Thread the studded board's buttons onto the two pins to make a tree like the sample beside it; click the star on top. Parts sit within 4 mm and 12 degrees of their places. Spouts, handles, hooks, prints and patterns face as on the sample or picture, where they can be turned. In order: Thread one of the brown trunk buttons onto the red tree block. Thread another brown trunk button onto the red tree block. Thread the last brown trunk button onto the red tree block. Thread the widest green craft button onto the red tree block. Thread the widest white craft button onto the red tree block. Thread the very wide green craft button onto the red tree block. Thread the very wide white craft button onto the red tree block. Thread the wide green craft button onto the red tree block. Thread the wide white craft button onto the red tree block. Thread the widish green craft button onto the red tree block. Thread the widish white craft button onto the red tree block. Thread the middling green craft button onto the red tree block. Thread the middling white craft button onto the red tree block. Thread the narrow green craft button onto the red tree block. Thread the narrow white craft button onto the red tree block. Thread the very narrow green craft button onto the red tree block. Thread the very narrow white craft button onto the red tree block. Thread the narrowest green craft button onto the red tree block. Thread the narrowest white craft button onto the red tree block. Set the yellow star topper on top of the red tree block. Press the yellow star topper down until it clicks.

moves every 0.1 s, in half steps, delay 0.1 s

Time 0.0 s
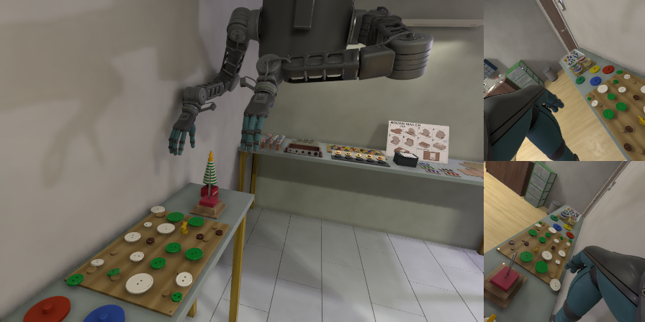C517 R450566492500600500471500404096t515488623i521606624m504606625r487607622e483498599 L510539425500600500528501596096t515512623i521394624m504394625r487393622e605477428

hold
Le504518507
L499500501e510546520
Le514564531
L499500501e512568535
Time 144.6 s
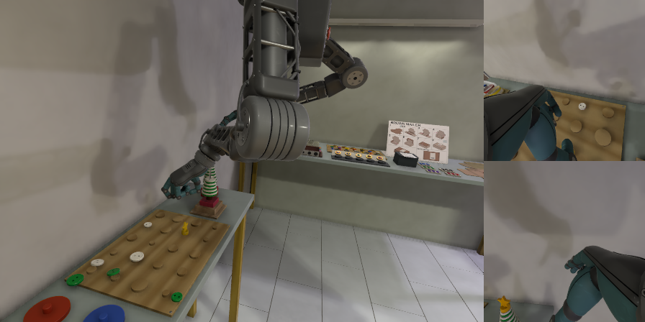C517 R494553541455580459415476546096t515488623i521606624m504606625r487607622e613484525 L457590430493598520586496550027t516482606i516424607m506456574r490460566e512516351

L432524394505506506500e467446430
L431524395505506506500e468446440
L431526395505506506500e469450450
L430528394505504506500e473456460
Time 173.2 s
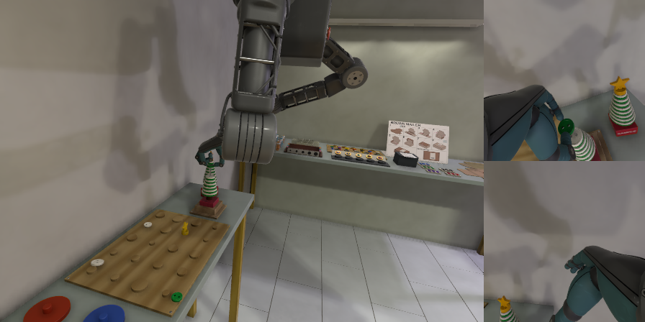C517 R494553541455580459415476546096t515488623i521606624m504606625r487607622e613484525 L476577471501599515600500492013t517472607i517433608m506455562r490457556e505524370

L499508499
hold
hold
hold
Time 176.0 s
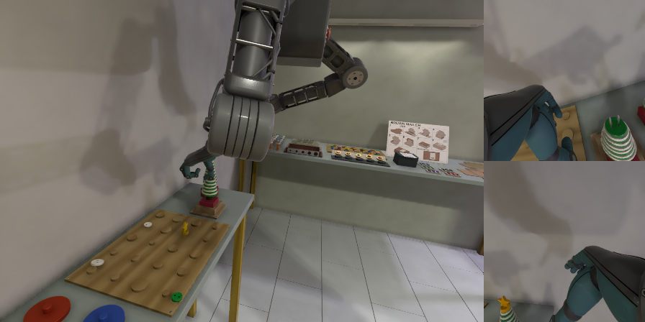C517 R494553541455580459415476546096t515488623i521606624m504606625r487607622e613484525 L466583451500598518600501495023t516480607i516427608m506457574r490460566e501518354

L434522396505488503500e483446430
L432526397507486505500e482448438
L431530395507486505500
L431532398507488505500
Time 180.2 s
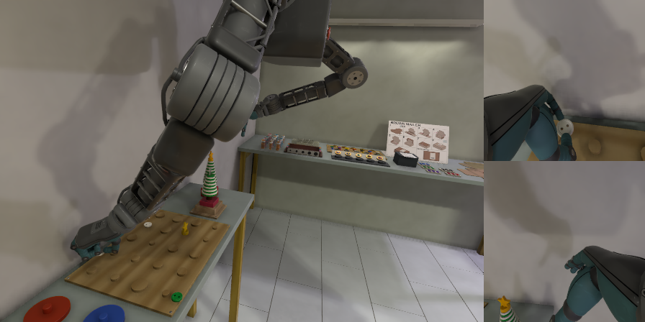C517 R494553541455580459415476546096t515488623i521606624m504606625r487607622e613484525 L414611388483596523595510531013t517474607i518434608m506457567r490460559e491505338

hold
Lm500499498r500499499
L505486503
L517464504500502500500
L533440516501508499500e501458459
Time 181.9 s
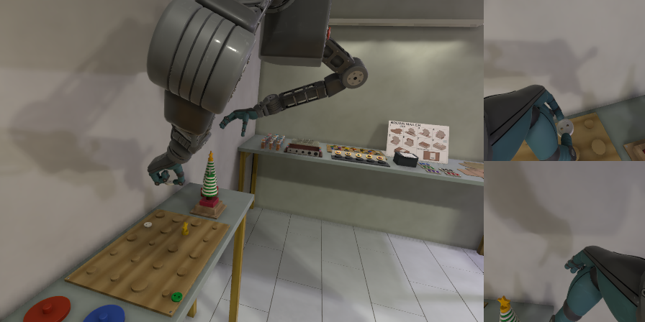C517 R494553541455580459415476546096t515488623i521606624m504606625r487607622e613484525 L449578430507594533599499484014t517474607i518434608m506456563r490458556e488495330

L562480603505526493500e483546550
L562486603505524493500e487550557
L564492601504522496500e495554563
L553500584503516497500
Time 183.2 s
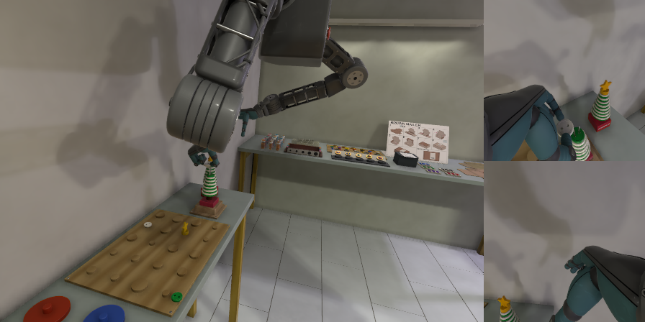C517 R494553541455580459415476546096t515488623i521606624m504606625r487607622e613484525 L474575468524591533589493456014t517474607i518434608m506456563r490458556e487513351

L508512515500502500500
L503510503
L500508500
L500508500
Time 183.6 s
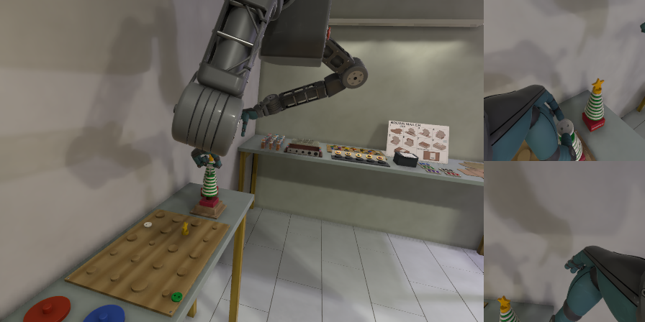C517 R494553541455580459415476546096t515488623i521606624m504606625r487607622e613484525 L476578472525591533589492454014t517474607i518434608m506456563r490458556e488516355

L500508500
hold
hold
hold
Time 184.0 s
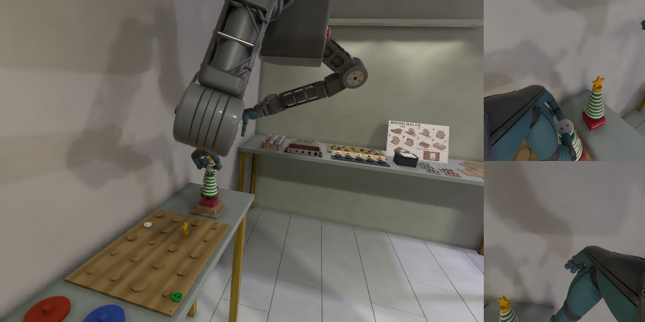C517 R494553541455580459415476546096t515488623i521606624m504606625r487607622e613484525 L476579472525591533589492454014t517474607i518434608m506456563r490458556e488516355

L500512500
L500522500
L500526500
L500522500e497502505
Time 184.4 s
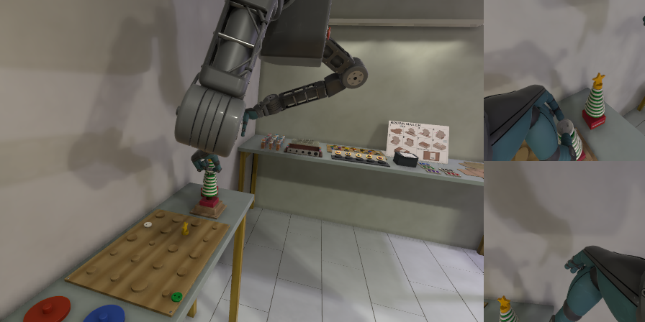C517 R494553541455580459415476546096t515488623i521606624m504606625r487607622e613484525 L476582472525591533589492454014t517474607i518434608m506456563r490458556e489516356

L500514500
hold
hold
Lt500493497i501509496r500499500
Lt500498499i500503499
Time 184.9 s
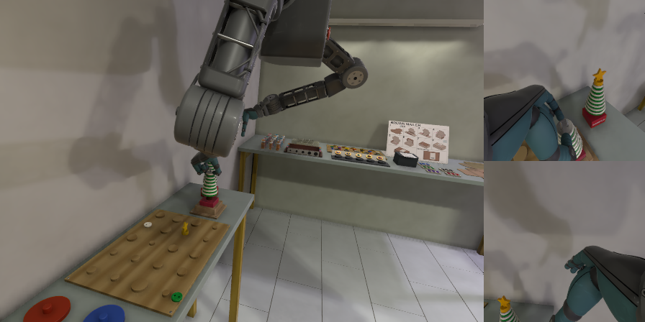C517 R494553541455580459415476546096t515488623i521606624m504606625r487607622e613484525 L476584472525591533589492454014t517474607i518434608m506456563r490458556e488516356

Lt500501500i500499500r500501500
Lt500504500i500497500r500501500
Lt500505500i500495500
Lt500503500
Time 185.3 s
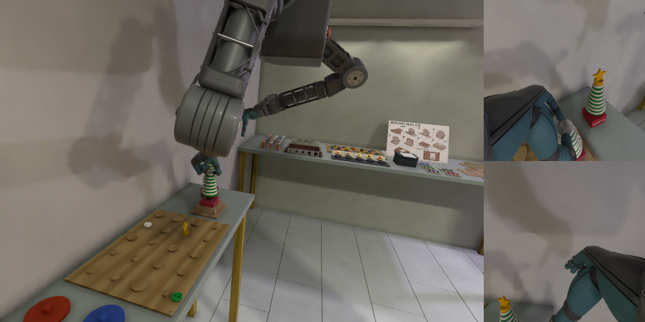C517 R494553541455580459415476546096t515488623i521606624m504606625r487607622e613484525 L476584472525591533589492454015t517474607i517433608m506456563r490458556e488516356

Lm500501505r500501504
Lt500499499i500499499m500502507r500501505
L500498497m500501507r500500507
L495492483m500500506r500501506
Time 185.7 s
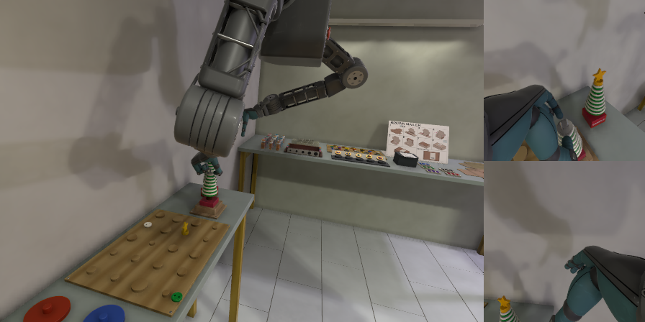C517 R494553541455580459415476546096t515488623i521606624m504606625r487607622e613484525 L476584472525591533589492454020t517478607i517429608m506457567r490459559e488516356

L491486463m500499504
L488488430499492501500r500501502
L490494405499482501500r500500501
L494504388499474501500m500500501e534450421
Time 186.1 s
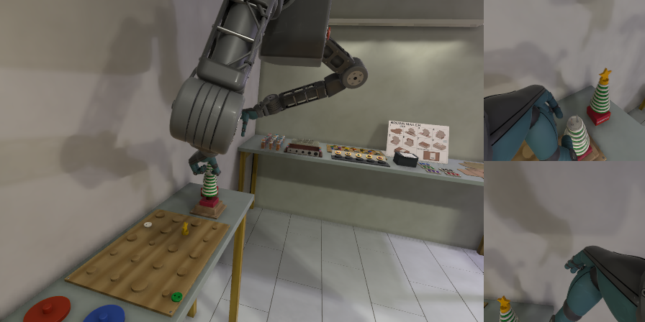C517 R494553541455580459415476546096t515488623i521606624m504606625r487607622e613484525 L474582465524591533589492456020t517477606i517428608m506457573r490460565e489513350

L495512384499468501500e538448429
L498518387497464503500e543452437
L502522388497460503500e545456449
L500524392497458503500e542460460
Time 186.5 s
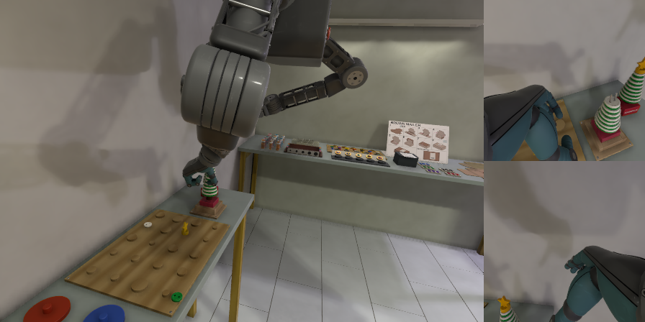C517 R494553541456580459415476546096t515488623i521606624m504606625r487607622e613484525 L473584441516592536597493476020t517477606i517428608m506457574r490460566e497502334

L500526392497456503500e537464467
L502528397496456504500
L502528397496456504500
L503530398497454503500
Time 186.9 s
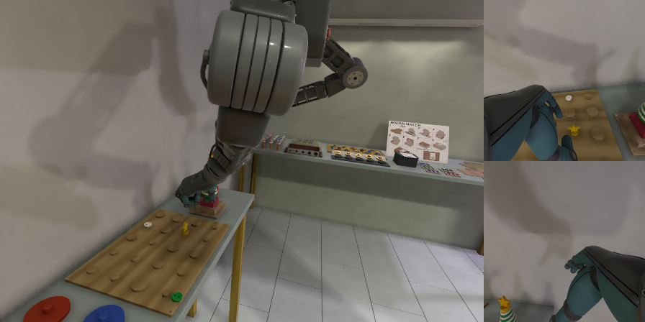C517 R494553541456580459415476546096t515488623i521606624m504606625r487607622e613484525 L472589419503593537600495506020t517477606i517428608m506457574r490460566e504495327

L503532398496454501500
L503534398494456503500e516486491
L503534398496458504500
L502536397497460503500
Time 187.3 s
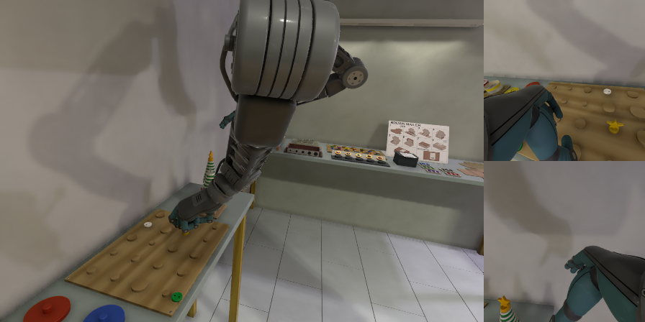C517 R494553541456580459415476546096t515488623i521606624m504606625r487607622e613484525 L472594401491593534594496533020t517477606i517428608m506457574r490460566e509491324

L503540395497462503500
L500546392497464503500
L500550398497468503500
L499546421497478500500e503510506
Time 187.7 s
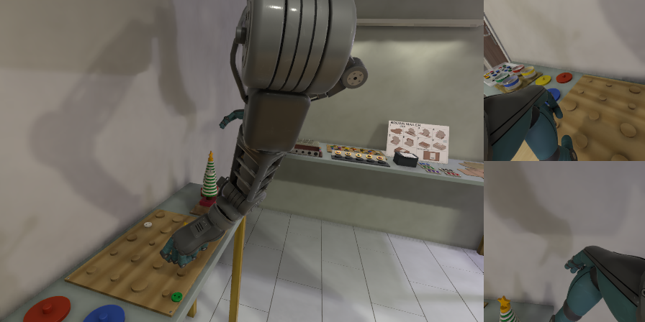C517 R494553541456580459415476546096t515488623i521606624m504606625r487607622e613484525 L472603376479594528580500560020t517477606i517428608m506457574r490460566e513489323

L496540447497488500500
L496524474
hold
L500500500500500500500
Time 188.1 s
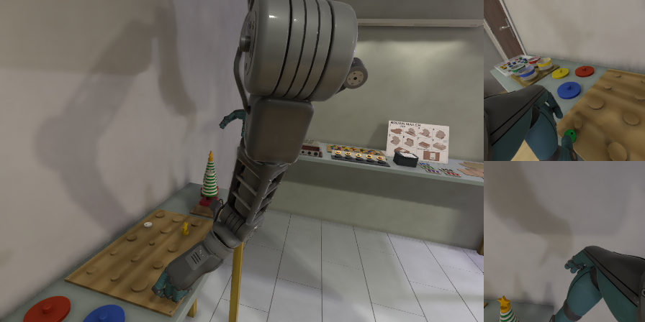C517 R494553541455580459415476546096t515488623i521606624m504606625r487607622e613484525 L471611364476594525573501568020t517477606i517428608m506457574r490460566e513491324

hold
hold
L497522505495510494500
L492540509489518491500
L494544511491514492500
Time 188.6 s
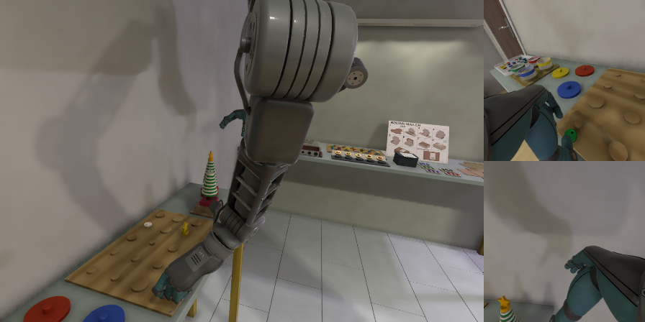C517 R494553541455580459415476546096t515488623i521606624m504606625r487607622e613484525 L471612364476594524573501568020t517477606i517428608m506457574r490460566e513492325

L498532504
L500518500
hold
hold
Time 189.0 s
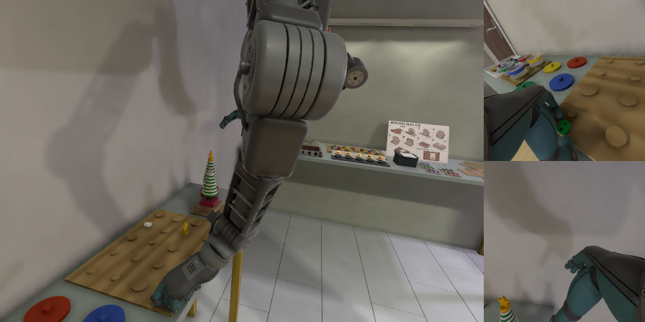C517 R494553541455580459415476546096t515488623i521606624m504606625r487607622e613484525 L471620365482596521578501562020t517477606i517428608m506457574r490460566e514497328

Li499501500
Lt500494500i500506500
Lt500488500i501512500
L499502499
Lt500501500i500500499
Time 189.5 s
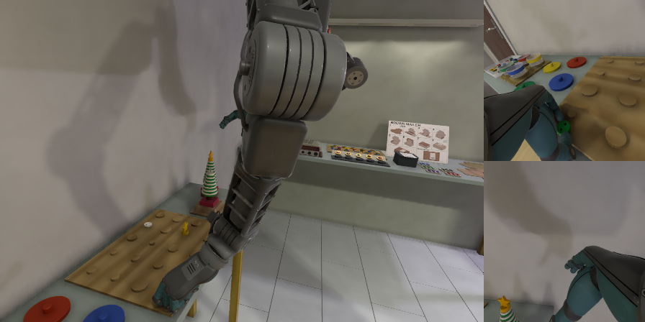C517 R494553541455580459415476546096t515488623i521606624m504606625r487607622e613484525 L471620365482596521578501562011t517472606i517434608m506457574r490460566e514497329

Lt500499498i500502497m500500498r500500499
Lt500495497i501506496m500500497r500500497
Lm500500497
L500492500i501506499m500500497r500500497
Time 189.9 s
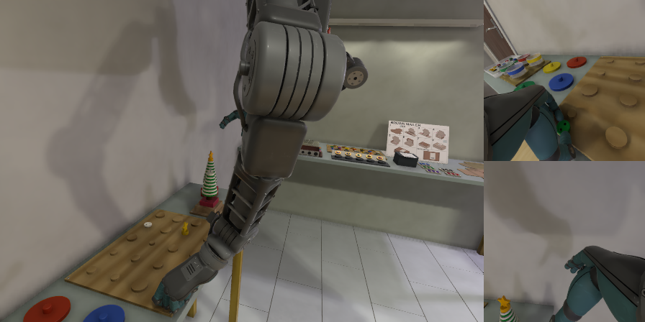C517 R494553541455580459415476546096t515488623i521606624m504606625r487607622e613484525 L470620365482596521578501562010t517471606i518435607m506456572r490460564e513497329

L500482500t500493498i501508498m500500497r500500497
L500466500t501493497m500500497
L500458500t501491497i502509496m500500497r500500497
L501470499i502510496m500500497
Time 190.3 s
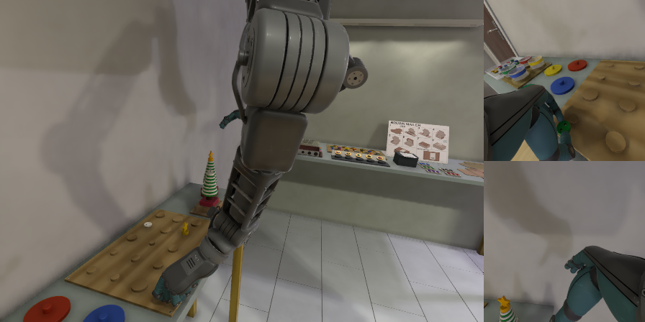C517 R494553541455580459415476546096t515488623i521606624m504606625r487607622e613484525 L470615365482596521578501562010t517471606i518436608m506456568r490460560e513494327

Lt501491496m500500497r500499497
L501500501m500500497
hold
L500496503500502500500t501490495m500499498r500499499
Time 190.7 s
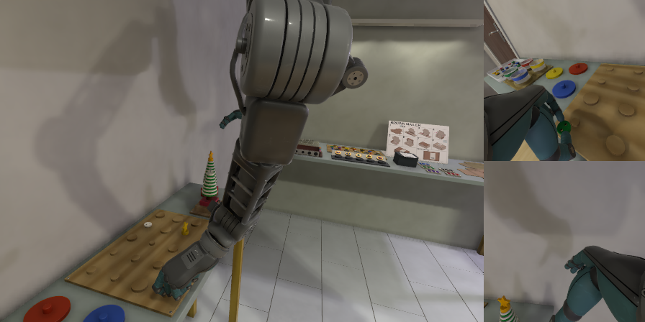C517 R494553541455580459415476546096t515488623i521606624m504606625r487607622e613484525 L471613365482596521578501562010t518471607i518436608m507456564r490459557e512491325

L500472508500504500500i502510495
L500444521500508500500m500499499r500499499e477464477
L499424547500520500500
L499420574501532499500
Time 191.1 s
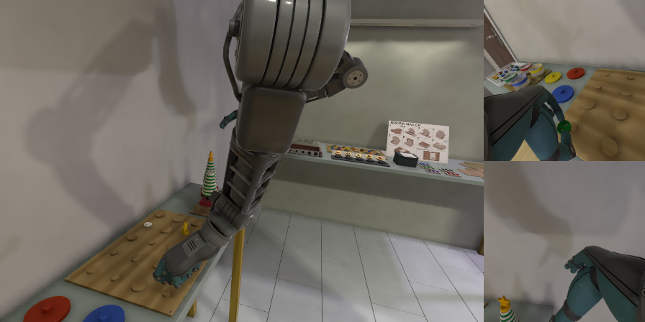C517 R494553541455580459415476546096t515488623i521606624m504606625r487607622e613484525 L471605368483596522581501559010t518471607i519436608m506455563r490458556e510488322

L500426591501540499500
L499436598501544499500
L498446600501546499500
L497454602501548499500
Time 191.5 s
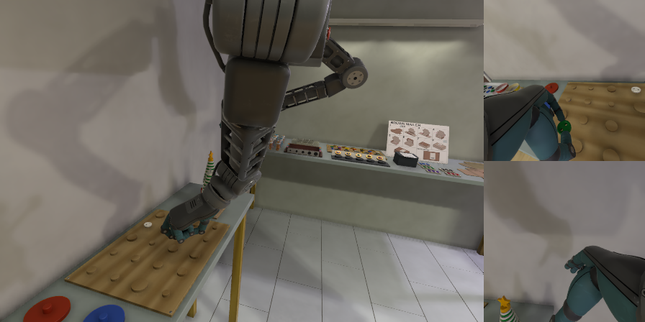C517 R494553541455580459415476546096t515488623i521606624m504606625r487607622e613484525 L471591387491596526594500533010t518471606i519436608m506455563r490458556e505482319

L498460600501552499500
L498462600501552499500
L497466599501552499500
L498470600502552496500e469524517
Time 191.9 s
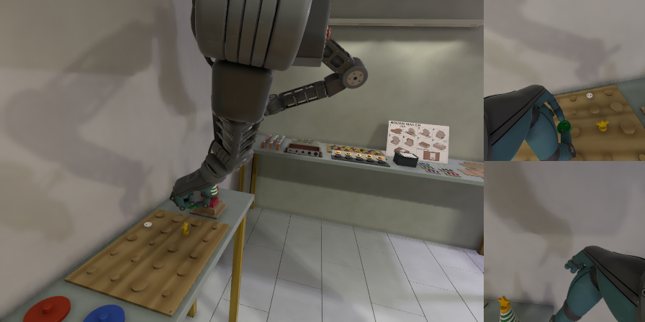C517 R494553541455580459415476546096t515488623i521606624m504606625r487607622e613484525 L471582407502596527600499498010t518471606i519436608m506455563r490458556e502483320

L498472603502552496500e465532523
L498472606501552499500e463538530
L500476608501552499500
L498478609501550499500
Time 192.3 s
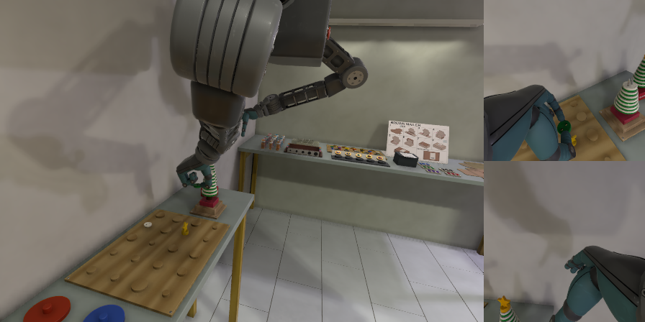C517 R494553541455580459415476546096t515488623i521606624m504606625r487607622e613484525 L472577429513596524593497463010t518471606i519436608m506455563r490458556e496490325

L498480612501548499500
L499484616501546499500
L499490619500542497500
L501496615500534497500e438552590
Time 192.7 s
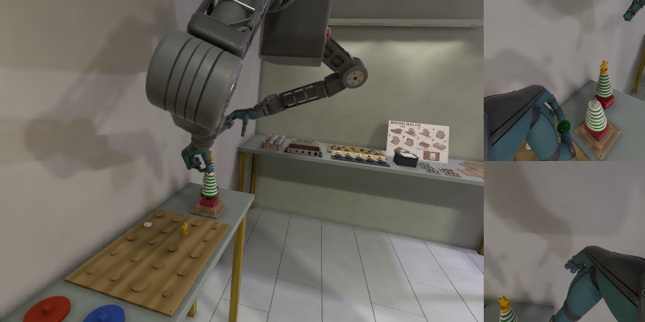C517 R494553541455580459415476546096t515488623i521606624m504606625r487607622e613484525 L472573452521596519575496434010t518471606i519436608m506455563r490458556e486501336

L502502589501522499500
L501508558500512500500
L500508527
hold
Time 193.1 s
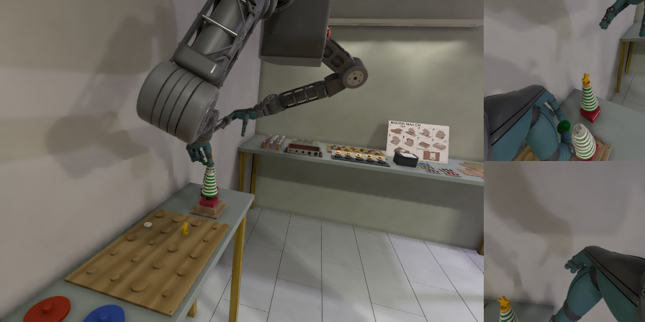C517 R494553541455580459415476546096t515488623i521606624m504606625r487607622e613484525 L472574468525596516566495425010t518471606i519436608m506455563r490458556e477509352

L500502500
hold
L504502502
L514506509497496500500
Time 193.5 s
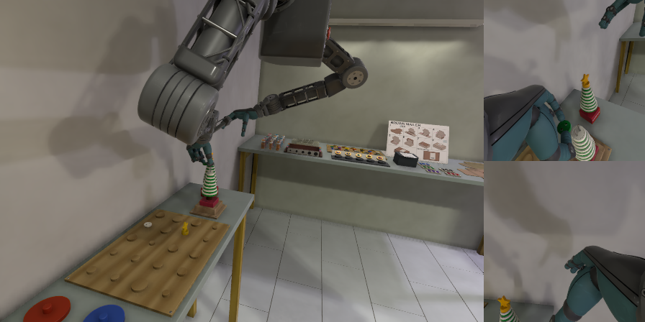C517 R494553541455580459415476546096t515488623i521606624m504606625r487607622e613484525 L472575469525596515565495424010t518471606i519436608m506455563r490458556e477510353

L523512520492494500500
L523514520492494500500
L512512511
L504510502
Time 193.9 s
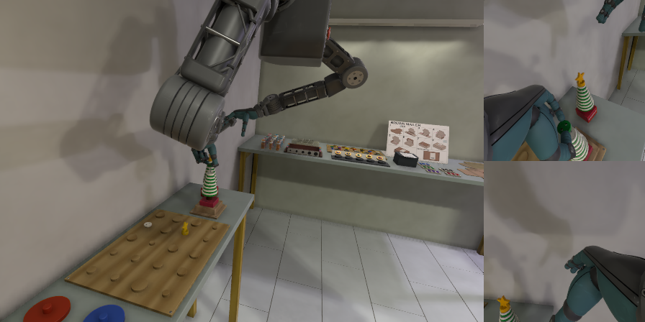C517 R494553541455580459415476546096t515488623i521606624m504606625r487607622e613484525 L476577472525596512568492427010t518471606i519436608m506455563r490458556e479514357

L500508500
L500508500
L500508500
hold
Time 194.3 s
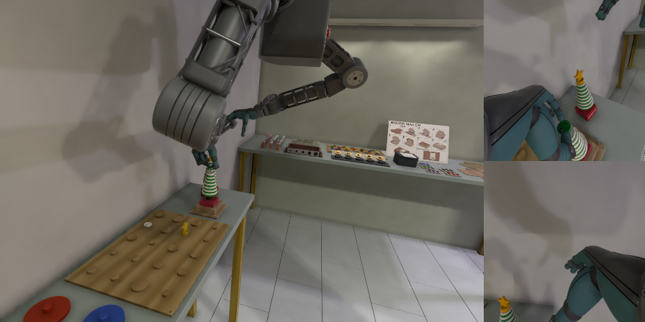C517 R494553541455580459415476546096t515488623i521606624m504606625r487607622e613484525 L476579472524596512568492427010t518471606i519436608m506455563r490458556e480514358

hold
hold
L500516500
L500528500
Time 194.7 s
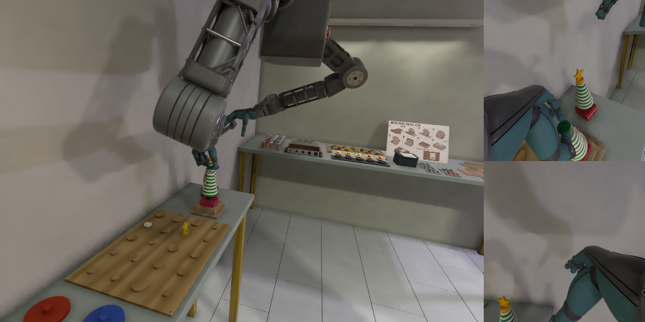C517 R494553541455580459415476546096t515488623i521606624m504606625r487607622e613484525 L476579472524596512568492427010t518471606i519436608m506455563r490458556e480515358

L501522499
L500508500
hold
Lt502490496i501511494r500499500
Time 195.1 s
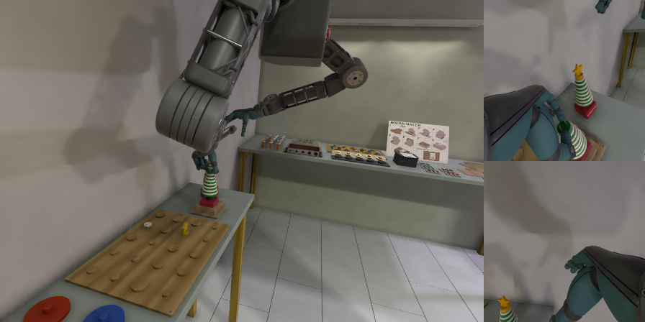C517 R494553541455580459415476546096t515488623i521606624m504606625r487607622e613484525 L476583472525596512568492427010t518471606i519436608m506455563r490458556e481515359

Lt501492497i500508496
Lt500497499i500503499r499500500
Lt499501500i501499500r500501500
Lt499504500i501497500
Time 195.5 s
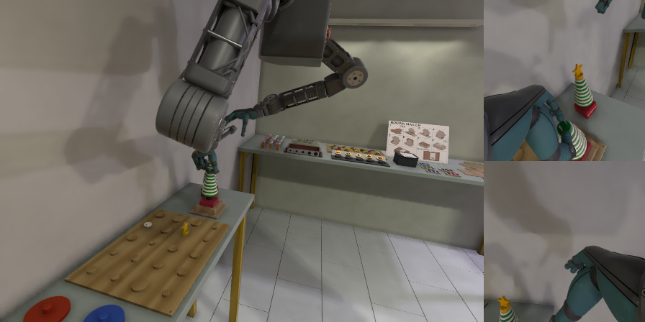C517 R494553541455580459415476546096t515488623i521606624m504606625r487607622e613484525 L476583472524596512568492427010t518471607i518436608m506455563r490457556e481515359

Lt499506500i500494500
Li499493500m500501505r500501504
Li499496500m500501506r500502506
Lm500500506r500502508
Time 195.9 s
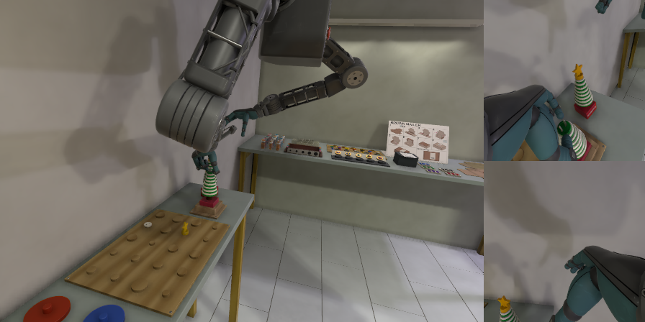C517 R494553541455580459415476546096t515488623i521606624m504606625r487607622e613484525 L476583472524596512568492427019t517477607i518429608m506456565r490459558e481515359

L499498499i499500499m500500506
L489490488m500500505r500500504
L475484474500498500500
L456490454501488501500m500500502
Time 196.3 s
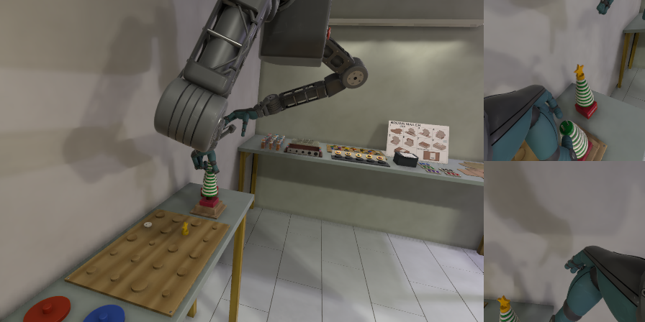C517 R494553541456580459415476546096t515488623i521606624m504606625r487607622e613484525 L475582471525596512568492427020t517477607i517429608m506456572r490460565e481515358

L444500437503474500500e507472448
L442512429504462502500e523476447
L442520431503454503500
L451528436503450503500
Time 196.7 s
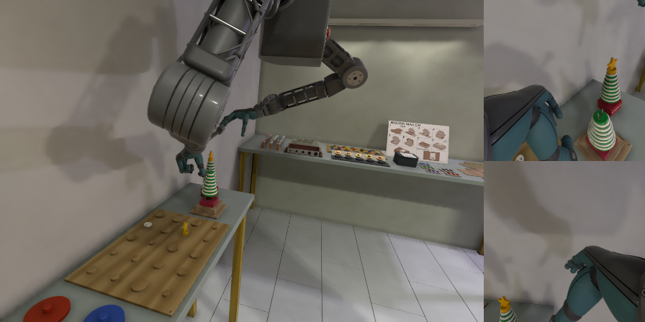C517 R494553541455580459415476546096t515488623i521606624m504606625r487607622e613484525 L465581460521596517579494439020t517477607i517429607m506456574r490460566e482510349

L452530441504448504500
L455532444504448504500
L456534448504446504500
L458538449505446503500e546514507
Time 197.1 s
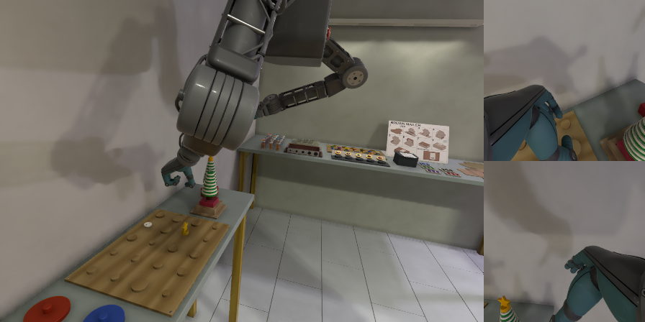C517 R494553541456580459415476546096t515488623i521606624m504606625r487607622e613484525 L453588446510596527597497475020t517477607i517429607m506456574r490460566e492510344

L459540448503446503500
L456542448503448503500
L456546451503448503500
L453552451504450504500
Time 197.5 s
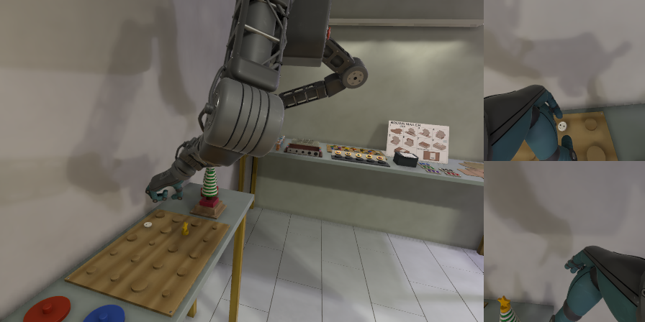C517 R494553541456580459415476546096t515488623i521606624m504606625r487607622e613484525 L444596436497595531599499512020t517477607i517429607m506456574r490460566e501513346

L453556453503456503500e516524536
L462556464501470501500e502518533
L470546478501482501500e496514528
L485528492
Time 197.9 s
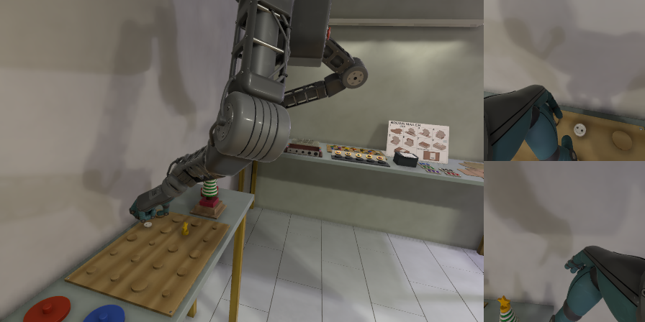C517 R494553541455580459415476546096t515488623i521606624m504606625r487607622e613484525 L435607427487594531592500538020t517477607i517429607m506456574r490460566e505517353

hold
hold
hold
L493506517
L488514532
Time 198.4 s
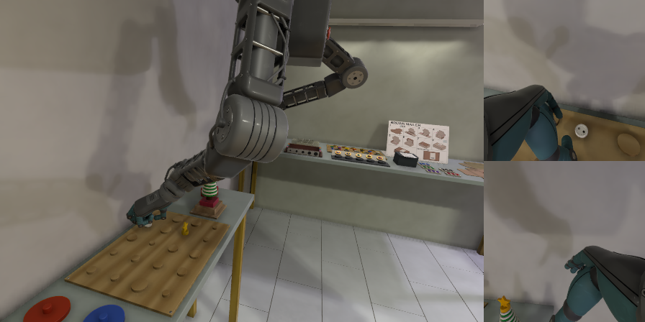C517 R494553541455580459415476546096t515488623i521606624m504606625r487607622e613484525 L433610427486594531592500540020t517477607i517429607m506456574r490460566e505519356

L486528539
L491538529
L493534517
L498522507
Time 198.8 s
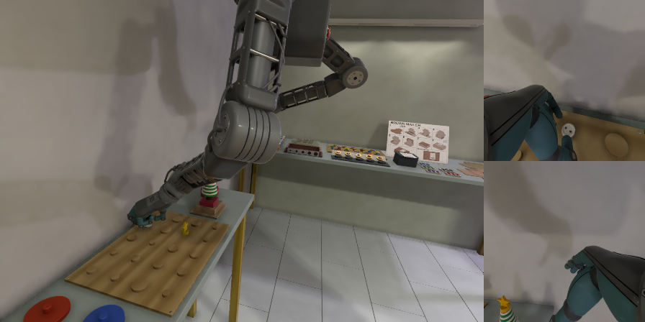C517 R494553541455580459415476546096t515488623i521606624m504606625r487607622e613484525 L431614432486594531592500540020t517477607i517429607m506456574r490460566e503522363

L500512500
hold
hold
hold
